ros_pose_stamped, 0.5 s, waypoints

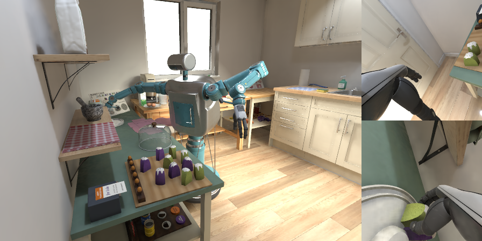R 446 -749 61, 4 -31 -95, 100 8 2, 40, tips 15 18 124, 24 73 126, 7 73 125. L 349 530 210, 0 0 -100, -73 -68 0, 96, tips 15 12 123, 21 -106 124, 4 -106 125. Base. Camera 1214 890 556, -72 -63 -30, -65 76 -2
right_pose: {position: {x: 0.4457, y: -0.7490, z: 0.0607}, orientation: {x: 0.671, y: 0.725, z: -0.100, w: 0.120}}
right_gripper: {position: 0.0397}
right_thumb: {thumb_x: 0.0155, thumb_y: 0.0184, thumb_z: 0.1241}
right_index: {index_x: 0.0237, index_y: 0.0734, index_z: 0.1257}
right_middle: {middle_x: 0.0066, middle_y: 0.0728, middle_z: 0.1255}
left_pose: {position: {x: 0.3495, y: 0.5302, z: 0.2102}, orientation: {x: 0.917, y: -0.398, z: -0.001, w: 0.000}}
left_gripper: {position: 0.0960}
left_thumb: {thumb_x: 0.0152, thumb_y: 0.0120, thumb_z: 0.1231}
left_index: {index_x: 0.0212, index_y: -0.1057, index_z: 0.1242}
left_middle: {middle_x: 0.0041, middle_y: -0.1062, middle_z: 0.1253}
base: {forward: 0.0000, left: 0.0000, turn_left: 0.000}

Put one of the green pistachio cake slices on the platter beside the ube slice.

right_pose: {position: {x: 0.4451, y: -0.7487, z: 0.0560}, orientation: {x: 0.671, y: 0.725, z: -0.100, w: 0.120}}
right_gripper: {position: 0.0457}
right_thumb: {thumb_x: 0.0154, thumb_y: 0.0149, thumb_z: 0.1243}
right_index: {index_x: 0.0239, index_y: 0.0767, index_z: 0.1257}
right_middle: {middle_x: 0.0067, middle_y: 0.0760, middle_z: 0.1257}
left_pose: {position: {x: 0.3493, y: 0.5306, z: 0.2104}, orientation: {x: 0.917, y: -0.398, z: -0.001, w: 0.000}}
base: {forward: 0.0001, left: 0.0002, turn_left: 0.000}
